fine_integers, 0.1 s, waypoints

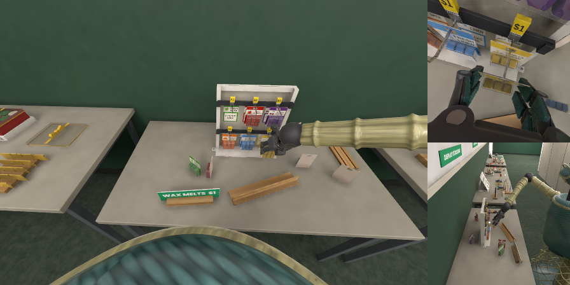R 710 101 118, 43 26 -86, 51 -86 0, 70. Base. Head 33 45. Camera 119 45 687, 59 39 -71, 55 -84 0
70970,10122,11776,-28004,-7729,-7577,7021,0,0,0,5813,7832

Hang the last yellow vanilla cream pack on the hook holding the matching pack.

73373,11484,11182,-27622,-7637,-8492,6884,-2,2,-10,5758,7770
